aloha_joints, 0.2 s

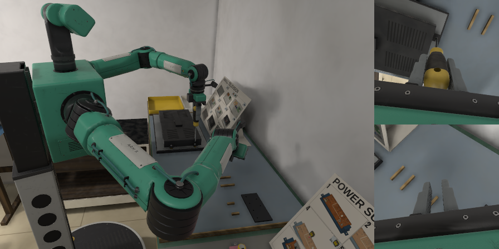R joints 63 79 -71 119 -109 40 14, 587 -348 138, 62 36 -70, 50 -87 0, 18. L joints 99 9 -93 87 -82 88 66, 570 -69 200, 1 0 -100, -21 -98 0, 32. Torso joints 648. Base. Camera -5 -965 684, 45 77 -45, 87 -49 3
[1.720, 0.151, -1.625, 1.512, -1.438, 1.540, 1.145, 0.29, 1.091, 1.379, -1.244, 2.074, -1.899, 0.702, 0.253, 0.16, 0.648, 0.000, 0.000, 0.000]

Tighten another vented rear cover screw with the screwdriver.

[1.694, 0.153, -1.601, 1.509, -1.451, 1.556, 0.593, 0.00, 1.092, 1.379, -1.244, 2.074, -1.899, 0.703, 0.252, 0.16, 0.648, 0.000, 0.000, 0.000]
